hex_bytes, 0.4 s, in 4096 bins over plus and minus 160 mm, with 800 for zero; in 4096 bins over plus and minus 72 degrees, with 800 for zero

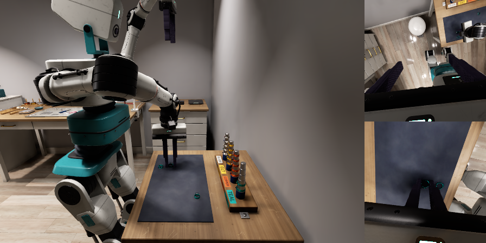R -54 402 671, 0 100 0, -100 0 -4, 21. L -54 -94 963, 0 100 0, -12 0 -99, 128. Base. Camera 420, -1 31 95, 100 2 0

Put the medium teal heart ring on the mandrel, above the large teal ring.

9486A84FA7FA7FA5EDFF2800800800800800800000800800800
